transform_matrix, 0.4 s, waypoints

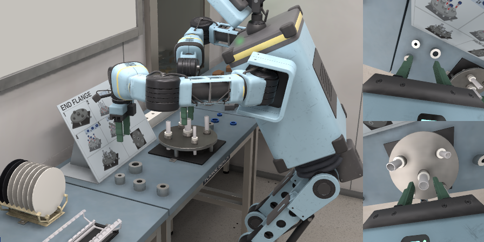R 369 -39 122, -1 0 -100, -17 -98 0, 48. L 518 258 166, 0 0 -100, -1 -100 0, 53. Base. Camera -121 1867 908, 24 -90 -37, -97 -26 -1
right matrix: 0.985 -0.173 -0.007 0.369 -0.173 -0.985 0.004 -0.039 -0.008 -0.003 -1.000 0.122; gripper: 0.048
left matrix: 1.000 -0.007 -0.001 0.518 -0.007 -1.000 0.004 0.258 -0.001 -0.003 -1.000 0.166; gripper: 0.053
base: 0.000 0.000 0.000

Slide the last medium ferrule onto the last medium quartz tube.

right matrix: 0.985 -0.173 -0.010 0.382 -0.173 -0.985 0.003 -0.089 -0.010 -0.001 -1.000 0.159
left matrix: 1.000 -0.007 -0.002 0.518 -0.007 -1.000 0.004 0.258 -0.002 -0.004 -1.000 0.165
